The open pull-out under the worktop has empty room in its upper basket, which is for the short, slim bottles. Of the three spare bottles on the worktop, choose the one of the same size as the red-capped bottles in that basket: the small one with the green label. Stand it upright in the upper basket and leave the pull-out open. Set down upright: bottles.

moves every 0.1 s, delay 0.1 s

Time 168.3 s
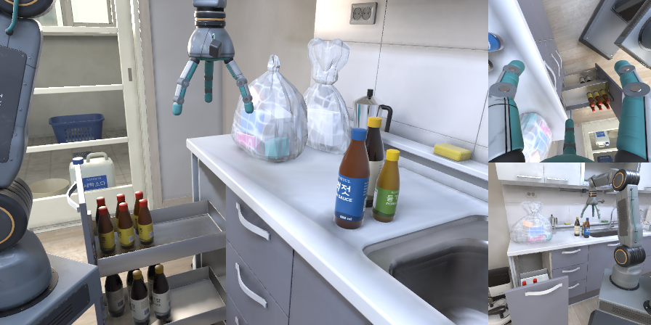C520 R479534442500600500406500534142t500418647i571541647m429541647e408481411

hold
R500498500
R500493500e500494500
R500487500e500487500
R500479500e500479500
R500472500e500474500
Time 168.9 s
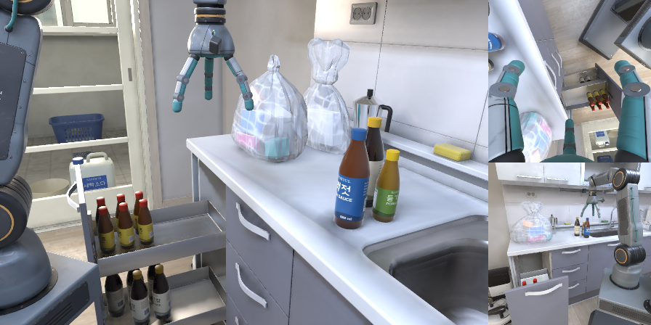C520 R480531442500600500406500534142t500418647i571541647m429541647e408478411

R500465500e501472500
R500465500e501471500
R500466500e501471500
R500469500e500471500
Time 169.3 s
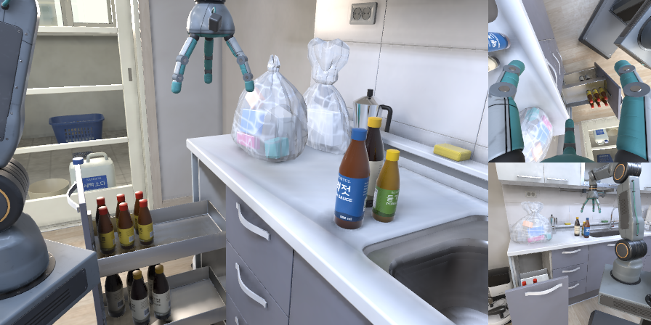C520 R480521442500600500406500534142t500418647i571541647m429541647e408470411

R500471500e500471500
R500471500e500471500
R500470500e500471500
R500471500e500470500
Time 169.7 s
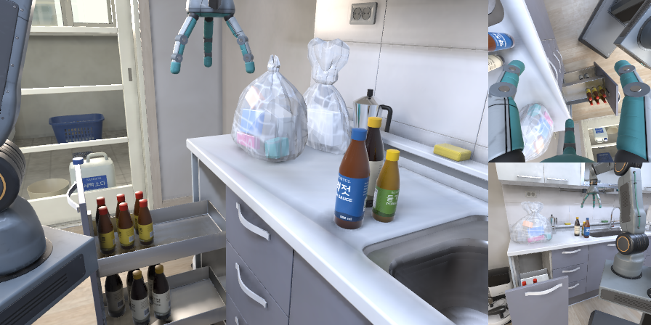C520 R480512442500600500406500534142t500418647i571541647m429541647e408461411

R500469500e500470500
R500470500e500470500
R499470500e500470500
R499471500e500470500
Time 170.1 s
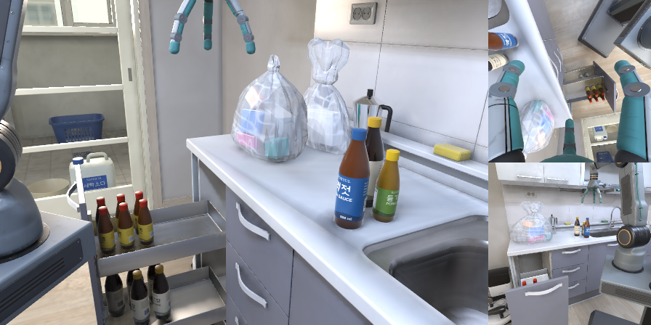C520 R480503442500600500406500534142t500418647i571541647m429541647e408452411

R500470501e500470500
R500470501e500470500
R500471500e500470500
R500475500e499470500
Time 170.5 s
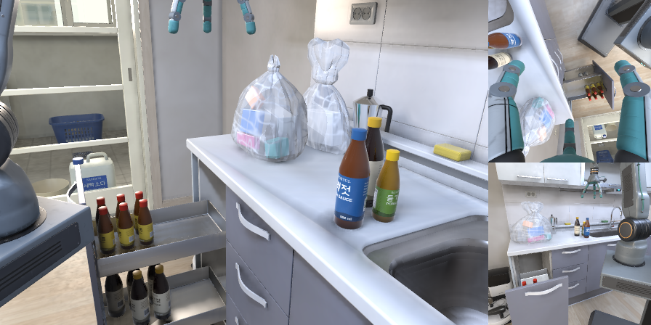C520 R480494442500600500406500534142t500418647i571541647m429541647e408443411

R500481500e499475499
hold
hold
hold
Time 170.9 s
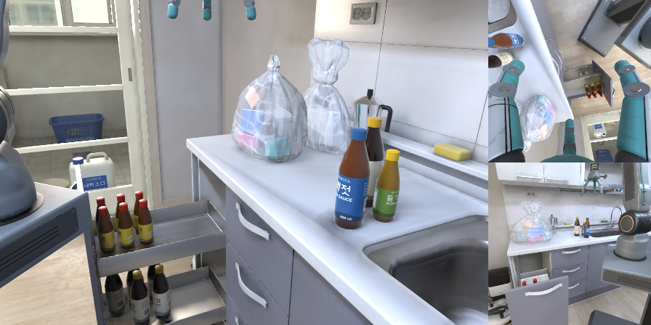C520 R480489442500600500406500534142t500418647i571541647m429541647e408437411

hold
R501499500t500501500i499500500m501500500
R505502500500502500500t500512500i490494500m510494500
R513506499501505499500
R526513499501510499500t500511499i491495499m509495499
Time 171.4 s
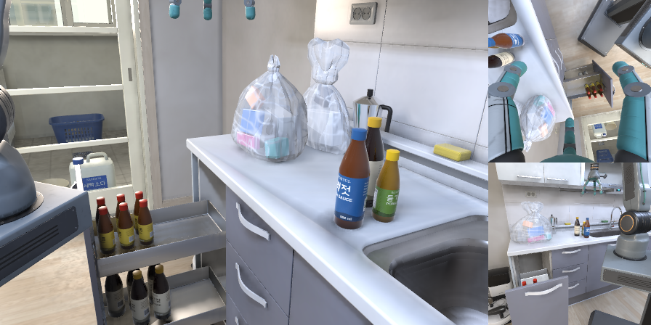C520 R480490442500600500406500535135t500425647i565538647m435538647e408437411

R539520498502515498500t500507499i491495499m509495499
R553528498502520497500t500506500i490495500m510495500
R562533498503523497500t500505500i490494500m510494500
R568535498503525496500t500505500i489494500m511494500
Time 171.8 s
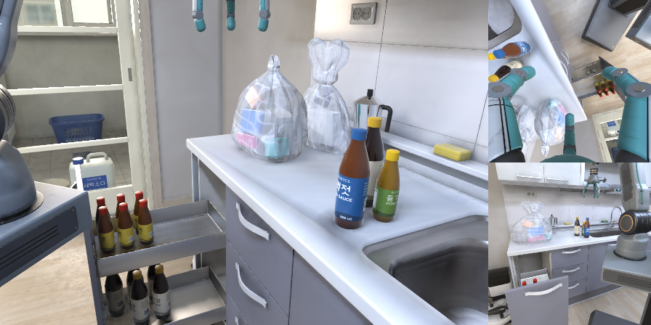C520 R494497442502600502414501552108t500436647i552530647m448530647e419441414

R570536497504526496500t500507500i490494500m510494500
R571536497503526495500t500508500i490494500m510494500
R571537497504526495500t500509500i490494500m510494500
R571537497503526495500t500509500i496497500m504497500
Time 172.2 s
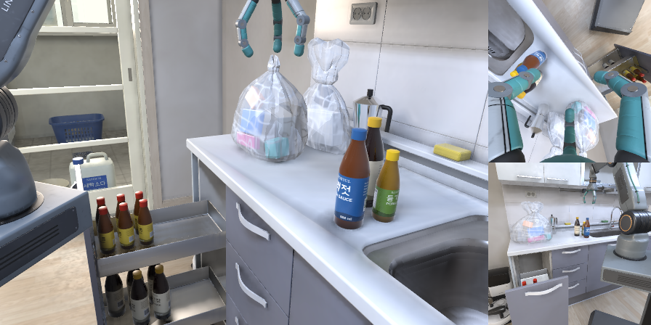C520 R516508441507600504431502573084t500444647i541524647m459524647e436450416

R570538498504526496500t500509500i496497500m504497500
R569539498503526496500t500508500i497498500m503498500
R567540498503525496500t500502500i494497499m506497499
R561541498503524496500t500512498i481489495m519490495
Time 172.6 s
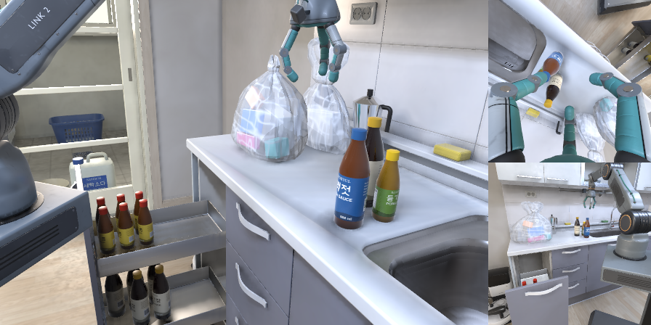C520 R537520440511599505453501588070t500454647i536521646m464521646e454465418

R553540499503521496500t500504500i496498500m504498500
R540537499502516497500t500514498i488493497m512493497
R529532500502511497500t500499501i510506502m490505502
R517524500501506498500
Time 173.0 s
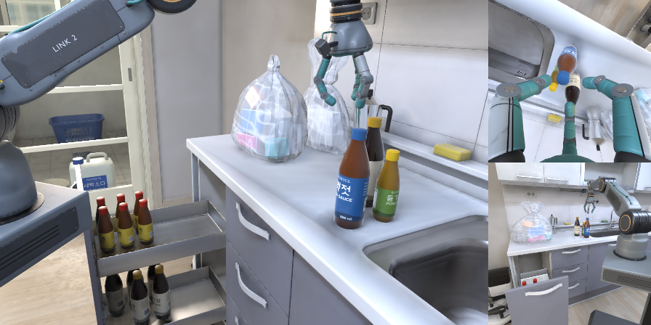C520 R551531440515599504470500595048t500463646i526515645m474515645e464478419

R509516501
Ri505503501m495503501
R501503500t500499500
hold
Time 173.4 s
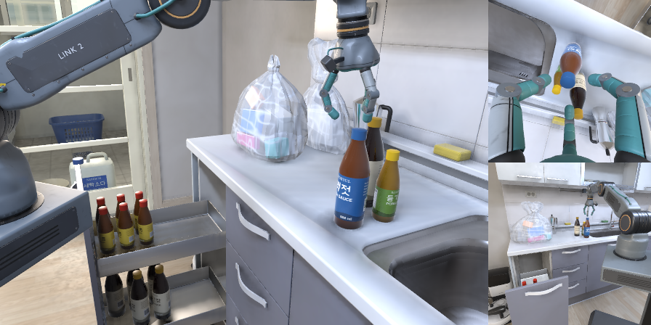C520 R554536440516599505474500596066t500459647i536521646m464520646e468484420

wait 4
R499498501
R498498501
hold
R498498500
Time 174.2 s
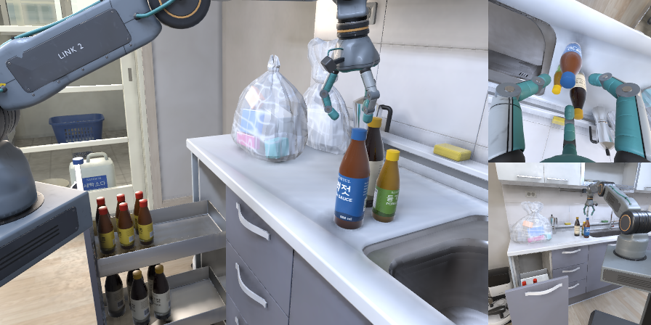C520 R554536440516599505474500596067t500459647i536521647m464520647e468484420

R499498500
hold
hold
hold
R500503500t500505500i496498500m504498500
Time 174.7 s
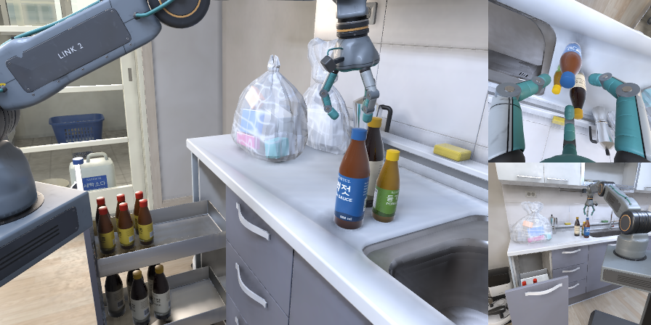C520 R554536440516599505474500596067t500459647i536521647m464520647e468484420

R502508500
R504517500t500505500i496497500m504498500
R507524501t500505500i496497500m504498500
R507528501t500505500i496497500m505498500
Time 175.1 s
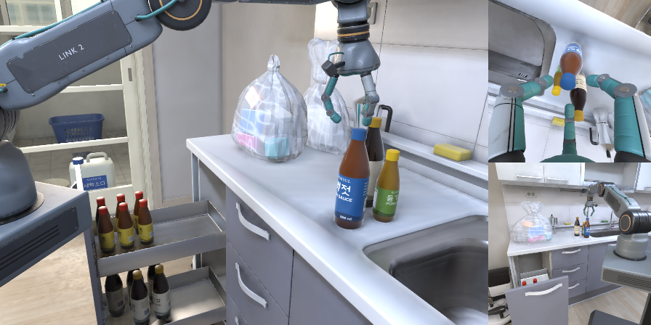C520 R555539440516599505473500596058t500464647i532519647m468519647e468485420

R506527501t500505500i495498500m504497500
R504521501t500505500i495498500m504497500
R502515501t500505500i495498500m504497500
Rt500505500i496497500m505498500
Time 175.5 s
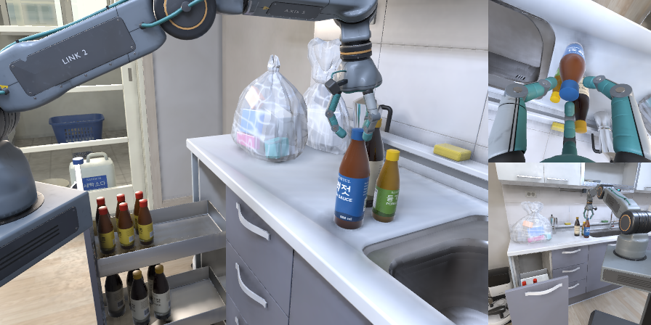C520 R557547440516599505474500596046t500470647i527516647m472516647e470489420

R500503500t500505500i496497500m505498500
Rt500505500i496497500m505498500
Rt500505500i495498500m504497500
R499499500t500505500i495498500m504497500
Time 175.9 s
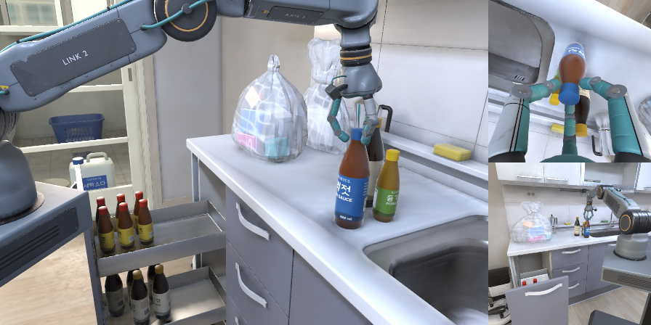C520 R557549440516599505474500596034t500476647i523513647m478513647e470489420

Rt500505500i495498500m504497500
Rt500500499i495497500m505497500
Rt500501500i499499500m501500500
Rt500511495i487492493m513493493
Rt500523489i475486484m524486484
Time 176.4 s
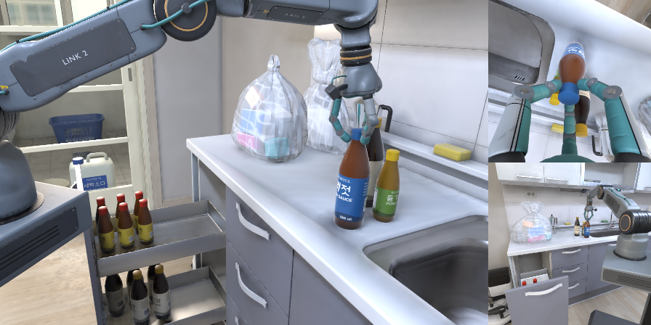C520 R557549440516599505474500596027t500478647i519511647m481510647e470489420

Rt500529484i467481475m532482476
Rt500525486i470484479m529483479
Rt500519491i477487486m523486486
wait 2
R499496500
R499494500
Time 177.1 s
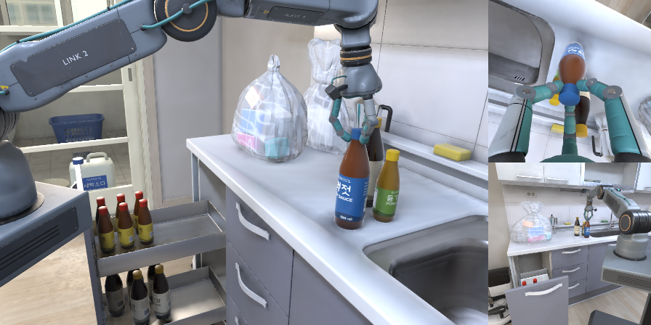C520 R557549440516599504474500596024t500481646i518510646m482511646e470489420

R497489500
R495485499t500521488i474486483m526483482
R490484497t500524486i471484480m528482479
R484488495t500526484i468483477m531480476
R479491493t500526485
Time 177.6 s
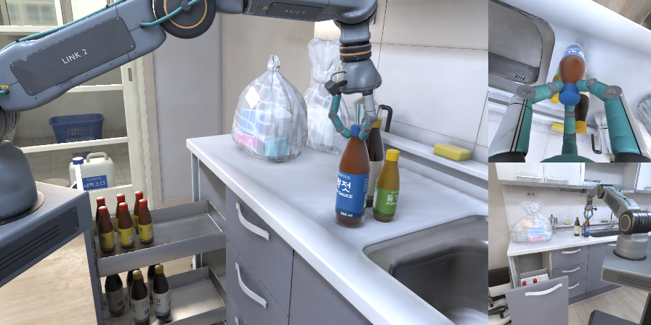C520 R556546440516599505474500596024t500481646i518510646m482511646e468485420

R477493493
R479498493
R482503495
R488506496
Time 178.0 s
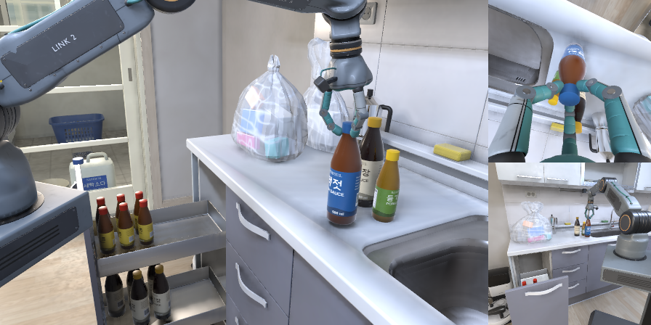C520 R550545438516599505474500596024t500481646i517510646m482510646e463476418

R493507498
R496506499
R498504500
R498502500
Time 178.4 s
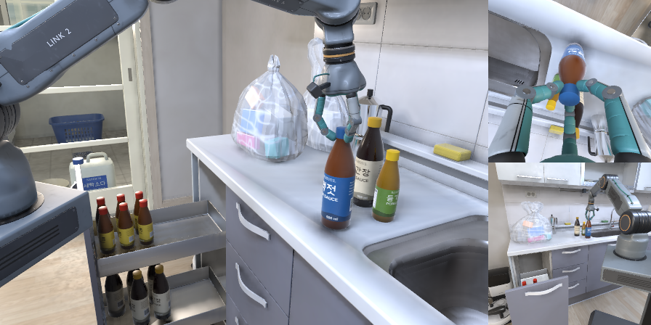C520 R548548437516599505474500596024t500481646i517510646m482510646e462474418

hold
hold
hold
R499499500t500520490i475487485m525484484
R500498500t500507497i491495496m509494496
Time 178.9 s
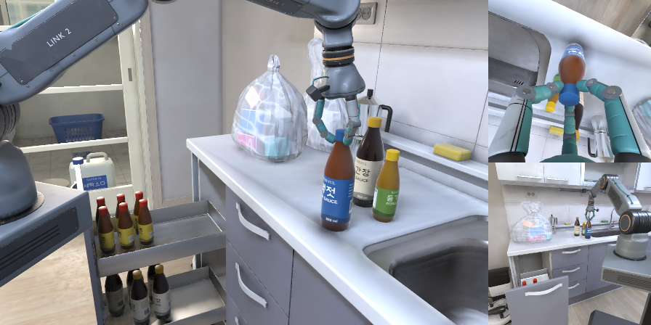C520 R548549437516599505474500596024t500481646i517510646m482510646e462474418

R501498500t500499500i501500500m499500500
R501497500t500497500i503501500m498502500
R501497500t500496500i504502500m496502500
R501496500t500482500i515509500m486508499
R501493500t500478500i518511501m480512499
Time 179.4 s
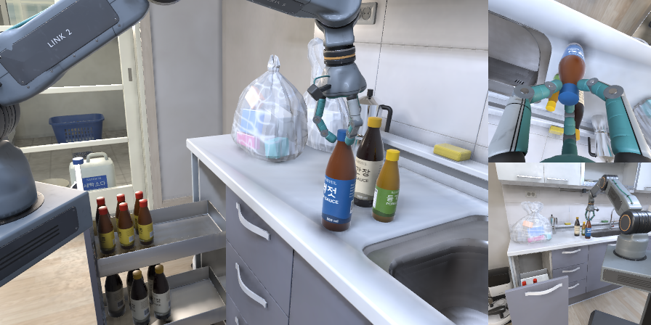C520 R549548437516599505474500596031t500478646i520511646m478512647e462475418

R500488500t500482500i515509500m484510499
R500480500500500499500t500492500m492505500
R500471501500499497500m499501500
R506464503501499495500
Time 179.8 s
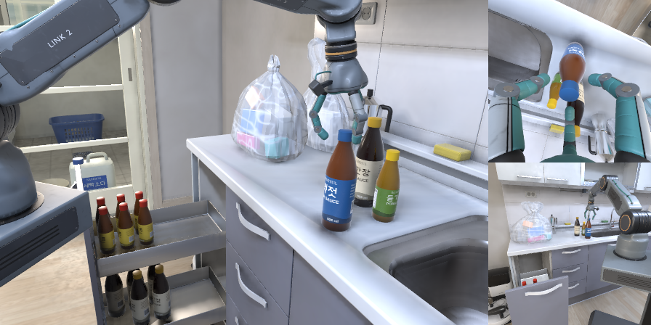C520 R549546437516599505474500596071t500457646i536521647m461523646e462475418

R515461506501498492500m501499500
R527469509502498490500
R537482513502497489500
R543498515502497489500
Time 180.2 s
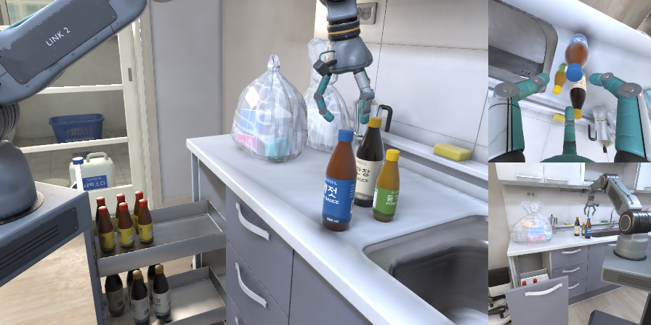C520 R554534439524597506472501596071t500457647i537522646m462522646e463476418

R544510515502497489500
R539522513502497489500
R532529511502498489500
R523531508502498489500
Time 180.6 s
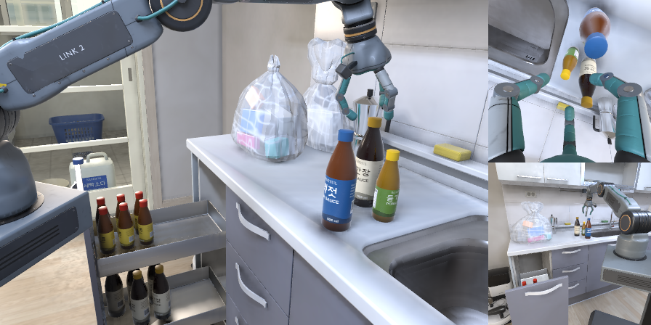C520 R567538444534594509469502595071t500457647i537522646m462522646e470489421

R515528506501498491500
R509521503
R505513502500499496500
R502507501
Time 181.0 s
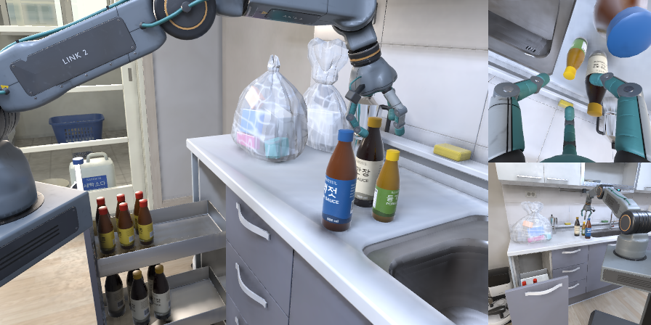C520 R573546445542590511467504594071t500457647i537522646m462522646e470489421

hold
hold
hold
hold
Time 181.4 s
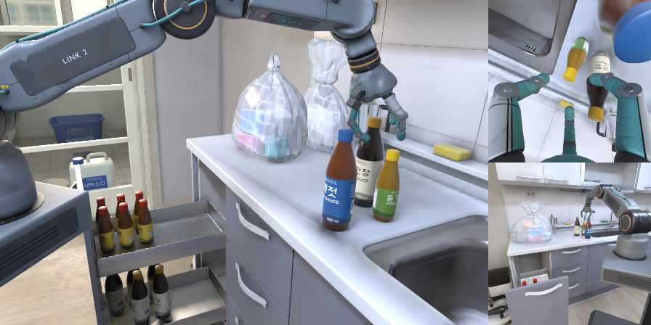C520 R573547446543590511467505594071t500457647i537522646m462522646e470488421

R500503500t500505500i496498500m504498500
R502507500
R505516501t500505500i496498500m504498500
R508522502t500505500i496497500m504498500
R510528503t500505500i496497500m504498500
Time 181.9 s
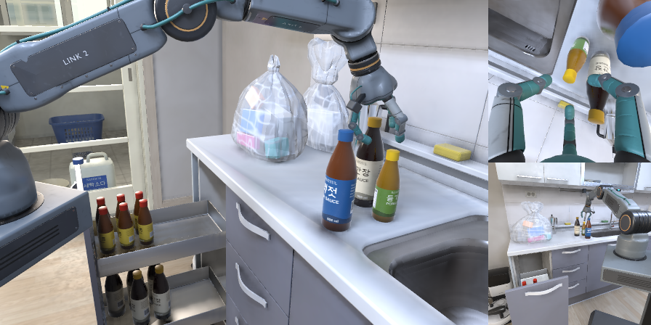C520 R574549446543590511467505594063t500461647i534520646m465520646e470490421

R510530503t500505500i496497500m504498500
R510529503t500505500i496498500m504498500
R508525503t500505500i496498500m504498500
R506519502t500505500i496498500m504498500
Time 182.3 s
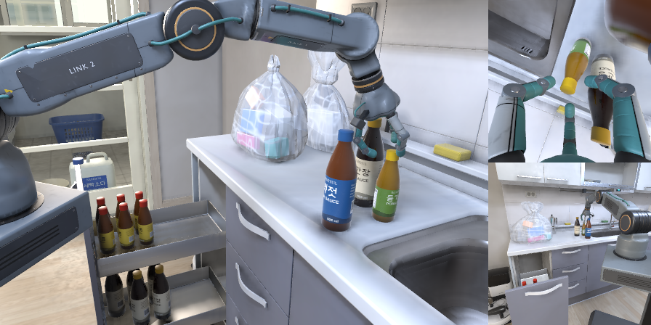C520 R577559447543590511467505594051t500468647i529517646m470518646e474500422

R504513501t500505500i496498500m504498500
R502507501t500505500i496498500m504498500
Rt500505500i496498500m504498500
Rt500505500i496498500m504498500
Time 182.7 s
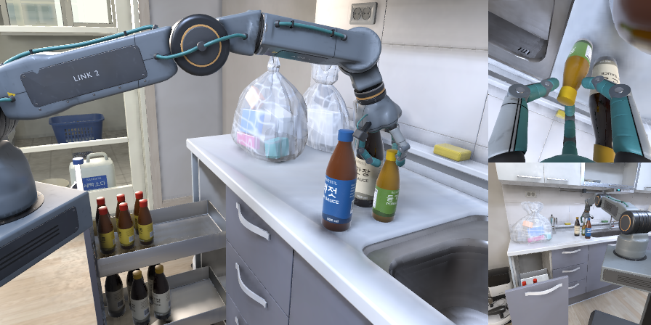C520 R579564447543590511467505594041t500474647i525515646m474515646e475504422

Rt500505500i496498500m503497500
Rt500505500i496498500m503497500
Rt500505500i496498500m504498500
Rt500501500i496498500m504498500
